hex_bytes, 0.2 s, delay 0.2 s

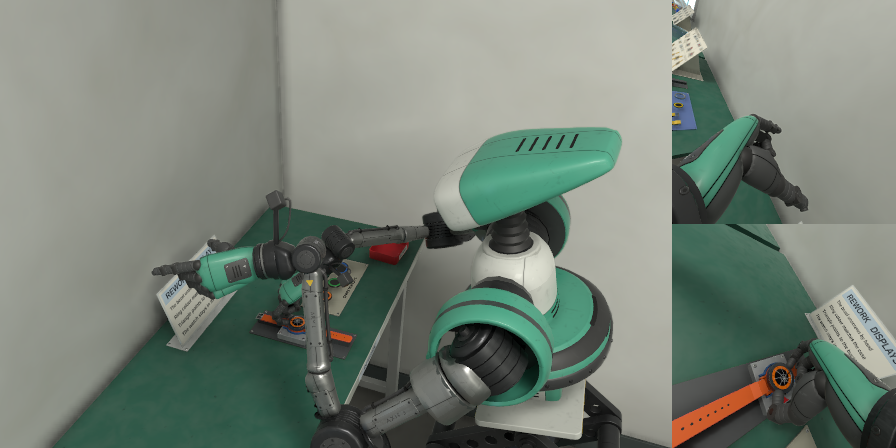R -80 1022 1152, 1 100 0, -94 1 -33, 23, tips 19 21 108, 16 74 109, 6 45 63, -10 43 56, -22 42 51. L -251 664 913, -73 29 61, 65 3 76, 72, tips 15 12 123, 15 -106 124, 6 -44 75, -10 -40 66, -22 -40 60. Base. Camera 1048, 1 54 84, 100 -1 0

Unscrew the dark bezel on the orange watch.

8048048018137FD4F8E8F80080080080080080080080080080080080080080080080080080080080080040C800800800800800800800800800800800800800800800800800800
